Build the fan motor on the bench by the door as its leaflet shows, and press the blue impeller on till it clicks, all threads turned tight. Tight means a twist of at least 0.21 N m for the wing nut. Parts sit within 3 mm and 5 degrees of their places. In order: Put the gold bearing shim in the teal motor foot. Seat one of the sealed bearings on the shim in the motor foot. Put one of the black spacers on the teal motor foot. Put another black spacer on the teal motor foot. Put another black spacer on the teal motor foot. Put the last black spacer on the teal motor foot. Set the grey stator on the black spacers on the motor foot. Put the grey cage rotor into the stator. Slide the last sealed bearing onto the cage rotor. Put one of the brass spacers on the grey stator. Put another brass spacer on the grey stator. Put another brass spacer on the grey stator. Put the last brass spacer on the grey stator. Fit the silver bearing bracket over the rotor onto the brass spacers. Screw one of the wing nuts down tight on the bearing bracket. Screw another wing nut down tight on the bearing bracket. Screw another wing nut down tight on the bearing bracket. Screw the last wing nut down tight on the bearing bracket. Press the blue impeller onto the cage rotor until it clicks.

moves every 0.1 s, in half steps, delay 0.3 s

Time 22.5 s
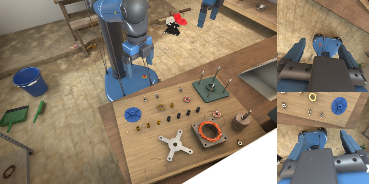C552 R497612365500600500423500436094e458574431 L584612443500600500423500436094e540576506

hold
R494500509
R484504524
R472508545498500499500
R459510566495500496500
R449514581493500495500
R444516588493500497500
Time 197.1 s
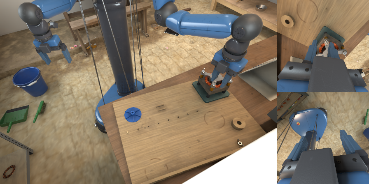C552 R400626400500600500400500499094e415575478 L576624352500600500432500573040e531583412

L522472416500430500500
L521472418500430500500
L520474422498434499500
L520476429498442499500
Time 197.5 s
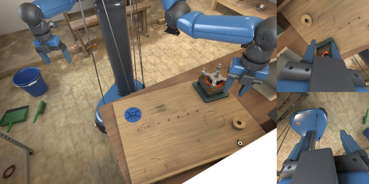C552 R400626400500600500400500499094e415575478 L581618333500600501404500528040e539575396

L515482448498458499500
L509488465497472501500
L504494483499486502500
L502498497500496500500
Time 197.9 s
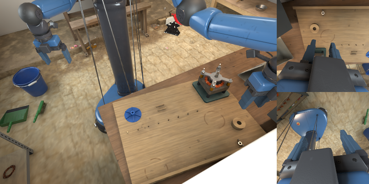C552 R400626400500600500400500499094e415575478 L586613317500600501402500482040e545565384

hold
hold
hold
R500508500e500508500 L500506500e499508502
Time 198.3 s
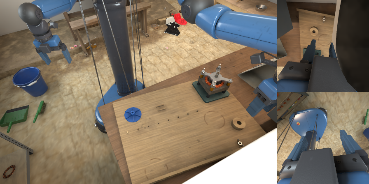C552 R400626400500600500400500499094e415575478 L587612314500600500404500473040e546563382

R500520500e500520500 L500520500e499522502
R500532500e500534500 L499534502e500536500
R500544500e500540500 L499544502e500542500
R500552500e500540500 L500552500e499542502
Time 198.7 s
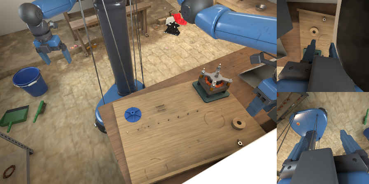C552 R400627400500600500400500499094e415577478 L587614314500600500404500473040e546565382

R500548500e500540500 L500548500e500540500
R500540500e500540500 L500540500e500540500
R500538500e500540500 L500536500e500540500
R499538502e500540500 L500538500e500540500
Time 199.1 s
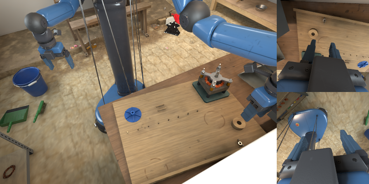C552 R400637400500600500400500499094e415586478 L586624314500600500404500473040e546574382

R499538502e500540500 L500538500e500540500
R500538500e500540500 L500538500e500540500
R500538500e500540500 L500538500e500540500
R500540500e500540500 L500540500e500540500
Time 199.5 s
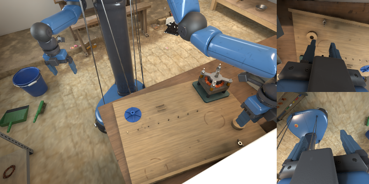C552 R400646400500600500400500499094e416595478 L586633314500600500404500473040e546583382

R500538500e500540500 L500538500e500540500
R500530500e498540499 L500530500e500540500
R500518500e498532499 L500516500e501530498
hold
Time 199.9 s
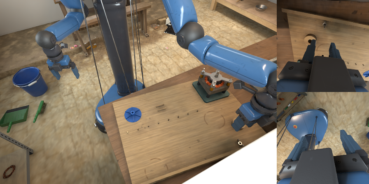C552 R400655400500600500400500499094e416604478 L587642314500600500404500473040e546592382

hold
hold
hold
hold
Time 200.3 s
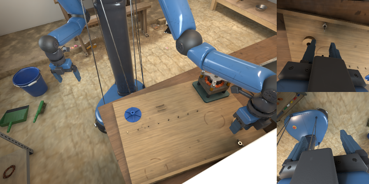C552 R400658400500600500400500499094e415608478 L587645314500600500404500473040e546596382

R500500500 L501512496500498500486
L504526491
L507538483
L507546478
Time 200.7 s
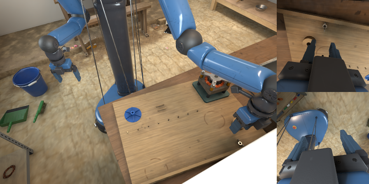C552 R400658400500600500400500499094e415608478 L587646313500600500404500472040e546595382

L508544474
L507534471
L508520474
L505508482498498499484
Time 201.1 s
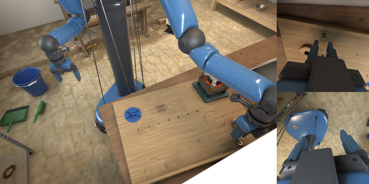C552 R400658400500600500400500499094e415608478 L588655309500600500404500472026e548591377

L502502489
L499502497500500500500
hold
hold
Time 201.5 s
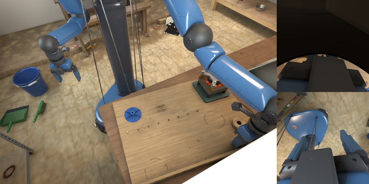C552 R400658400500600500400500499094e415608478 L589658305500600500404500471026e550585373

hold
L502500501500500500495
hold
L500500500
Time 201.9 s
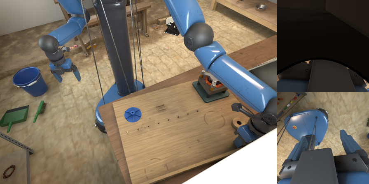C552 R400658400500600500400500499094e415608478 L589658305500600500404500471014e550585373

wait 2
L497492508
L494484520
L490480537
L485478548
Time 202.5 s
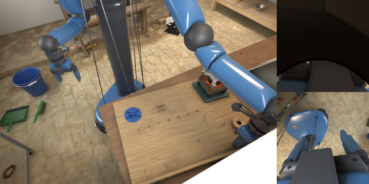C552 R400658400500600500400500499094e415608478 L589658305500600500404500471014e550586374

L487484544
L492490531
L496494517
hold
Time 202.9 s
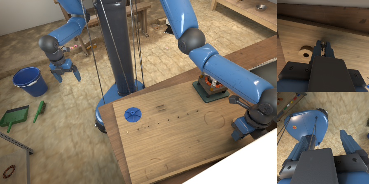C552 R400658400500600500400500499094e415608478 L587654313500600499404500471014e546596383

L500500500
hold
hold
R500492500e500492500 L500492500e500492500
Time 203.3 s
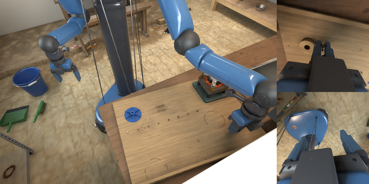C552 R400658400500600500400500499094e415608478 L586653316500600500404500471014e545598384

R500480500e500480500 L500480500e500480500
R500466500e500466500 L500466500e500466500
R500456500e500460500 L500454500e500460500
R500446500e501460498 L500446500e500458500
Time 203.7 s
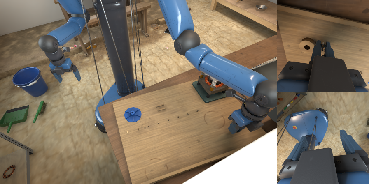C552 R400657400500600500400500499094e415606478 L586651316500600500404500471014e545596384

R500450500e500460500 L500450500e500460500
R500458500e500460500 L500458500e500460500
R499462502e500460500 L500462500e500460500
R500462500e500460500 L500462500e500460500
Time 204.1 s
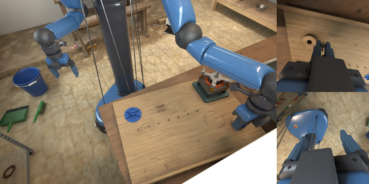C552 R400646400500600500400500499094e415597477 L586641316500600500404500471014e545587384

R500462500e500460500 L500460500e500460500
R500460500e500460500 L500458500e500460500
R499460502e500460500 L500460500e500460500
R500460500e500460500 L500460500e500460500
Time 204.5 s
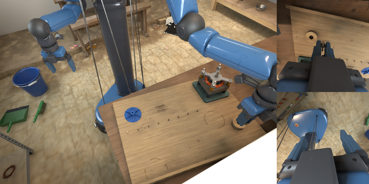C552 R400638400500600500400500499094e415588477 L586632316500600500404500471014e545578384

R500460500e500460500 L499460502e500460500
R500466500e499458502 L500466500e499460502
R500480500e501464503 L500480500e499466502
hold
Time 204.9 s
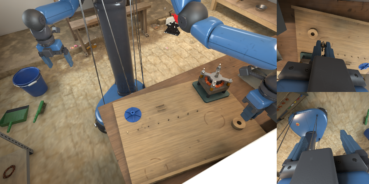C552 R400629400500600500400500499094e415580477 L586623316500600500404500471014e545569384

hold
hold
hold
hold
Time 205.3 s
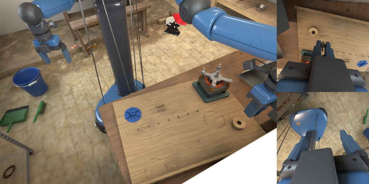C552 R400626400500600500400500499094e415575478 L586620316500600500404500471014e545565384

L502500516
L506504535
L508510560
L512514580
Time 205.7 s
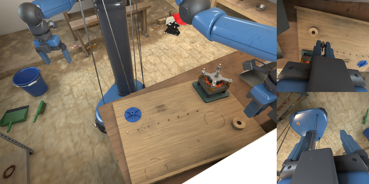C552 R400625400500600500400500499094e415575478 L586620317500600500404500471014e545565385

L515518594
L516518599500498500500
L515518601
L516518599
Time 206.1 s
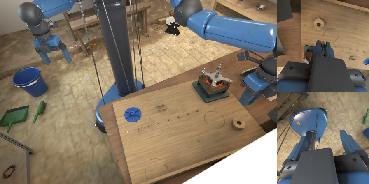C552 R400625400500600500400500499094e415575478 L589623333500600500404500471014e542574397

L515518594
L513516585
L510512564503498499500
L507508543
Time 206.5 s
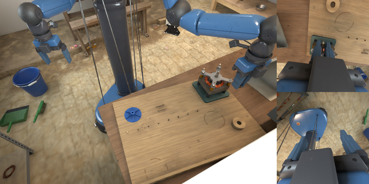C552 R400625400500600500400500499094e415575478 L592627355500600499404499471014e537581412

L503504521
L501500506500500500500
hold
hold
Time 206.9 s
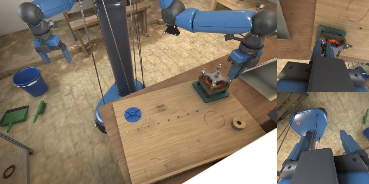C552 R400625400500600500400500499094e415575478 L594629365500600500405500470014e535583417

L500510500
L500520500
L500522500
L500518500500502500500
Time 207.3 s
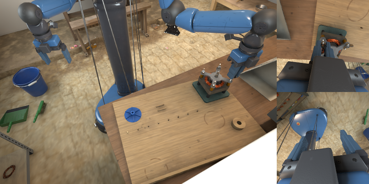C552 R400625400500600500400500499094e415575478 L594630365500600500405500470014e535583417

L500510500500512500500
L500502500500526500500
L500500500498552499500
L500502500500576500500
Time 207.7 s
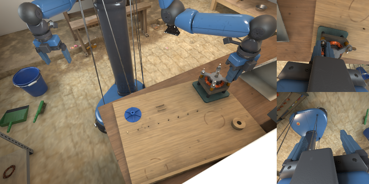C552 R400625400500600500400500499094e415575478 L594633365500600500404500474014e534583418

L500502500500594500500
L500502500500604500500
L498502499500608500500
L498502499500608500500
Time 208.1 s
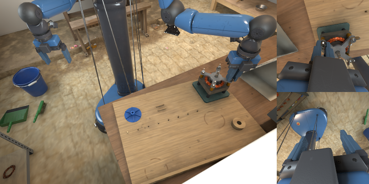C552 R400625400500600500400500499094e415575478 L594633365500600500404500527014e534583418

L497502501500598500500
L497502501500580500500
L497502501500546500500
hold
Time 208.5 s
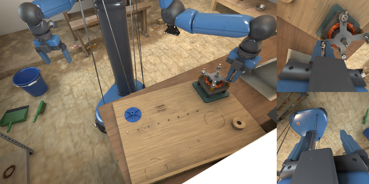C552 R400625400500600500400500499094e415575478 L594634365500600500451500587014e534583417

hold
hold
L496502502502500501518
hold
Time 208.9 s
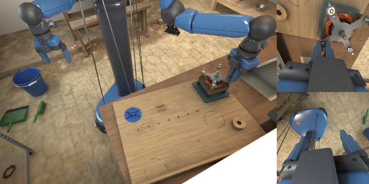C552 R400625400500600500400500499094e415575478 L594634365500600500470500595014e534583418

hold
hold
hold
hold
L508494498500496500500
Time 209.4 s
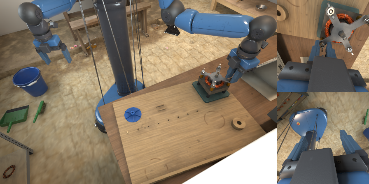C552 R400625400500600500400500499094e415575478 L594634365500600500470500595032e534583418

L522488495500492500500
L530486494500488500500
L532492495500486500500
L527498492500486500500
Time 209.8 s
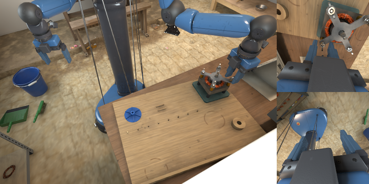C552 R400625400500600500400500499094e415575478 L596633365500600500467500595032e536582416

L521498483498488499500
L510498478498488499500
L497498472500488500500
L481500471500488500500
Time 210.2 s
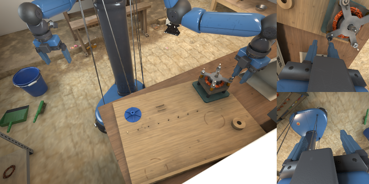C552 R400625400500600500400500499094e415575478 L602632363500600500458500591032e541580413

L465500472500486500500
L458500480500486500500
L461500491500488500500
L471500505500488500500
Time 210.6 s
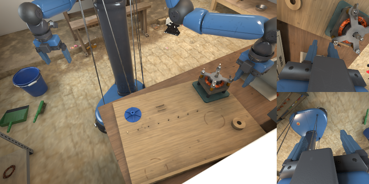C552 R400625400500600500400500499094e415575478 L599632357500600500449500586031e540580411

L480500516499486502500
L491500525499486502500
L501500532500488500500
L516500534500488500500
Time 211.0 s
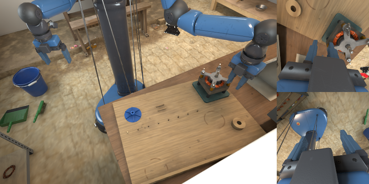C552 R400625400500600500400500499094e415575478 L592632357500600500441500581031e536581413

L531500537500486500500
L540500534502486501500
L539500521500488500500
R502498501 L533500505500488500500
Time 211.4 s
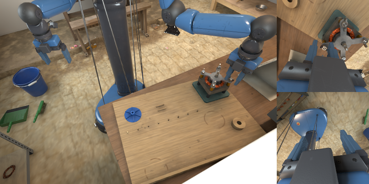C552 R399625400500600500400500499094e415575478 L595632364500600500433500575032e535582416

L527500492500488500500
L518498481501488498500
L508498474501486498500
L493498467500486500500
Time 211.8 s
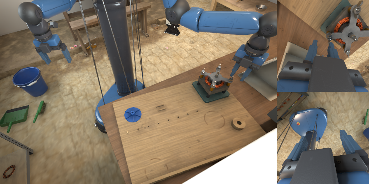C552 R400625400500600500400500499094e415575478 L602632366499600500427500568032e540581415

L478500461500488500500
L471500464498488499500
L468500476498488499500
L471500493500488500500
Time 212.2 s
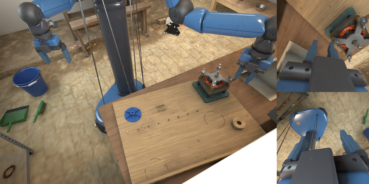C552 R400625400500600500400500499094e415575478 L601632360500600501420500560031e541579411

L476500508499486502500
L481500518499486502500
L488500528500488500500
L501500539502488501500
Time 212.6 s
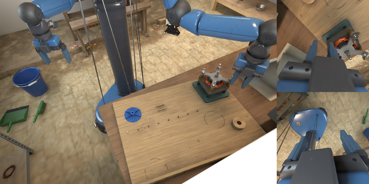C552 R400625400500600500400500499094e415575478 L595632357500600500415500552031e538581412

L514500548502486501500
L524500547500486500500
L528500533500488500500
L528500516500488500500
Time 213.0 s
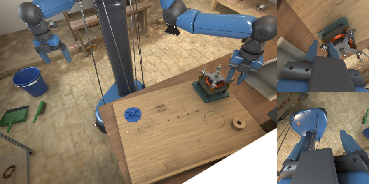C552 R399625400500600500400500499094e415575478 L595632364500600500410500544032e536582416

L528500502500488500500
L524500489500488500500
L519500479500486500500
L508498467501486498500
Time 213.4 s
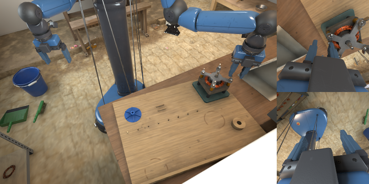C552 R400625400500600500400500499094e415575478 L601632369499600500406500535032e538582417

L495500456501488498500
L487500455498488499500
L479500467500488500500
L476498482500488500500
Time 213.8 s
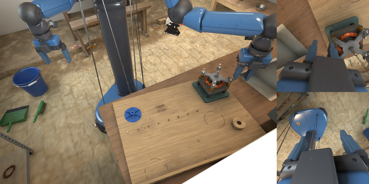C552 R400625400500600500400500499094e415575478 L603632362500600500403500525032e541580413

L475498498499486502500
L475500512499486502500
L478500522500488500500
L484500535500488500500
